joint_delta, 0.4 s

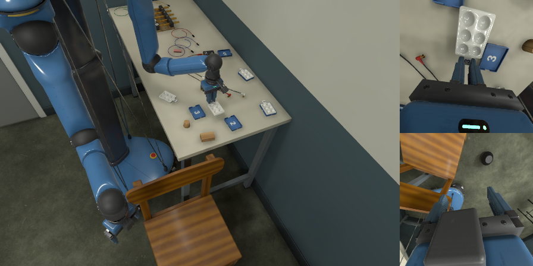R joints 24 17 93 0 -110 -24, 494 -404 60, 0 0 -100, 0 -100 0, 94. L joints 13 -3 119 0 -114 138, 401 289 61, 4 1 -100, -49 -87 -3, 14. Torso joints 730. Base. Camera 825 -522 1000, -30 52 -80, 83 56 6

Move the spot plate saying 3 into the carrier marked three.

L512438551502502484486 B500500500
